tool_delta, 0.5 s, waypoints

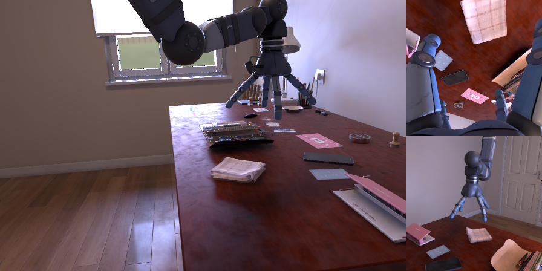R 178 151 770, 0 100 0, 1 0 100, 150, tips 0 -85 147, 114 0 129, 0 85 147, -114 0 129. Base. Camera 1085, -1 28 96, 100 4 0

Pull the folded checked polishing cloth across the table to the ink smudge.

R522491521500500514471t500516500i500500500m500481500r500500500 B500500500
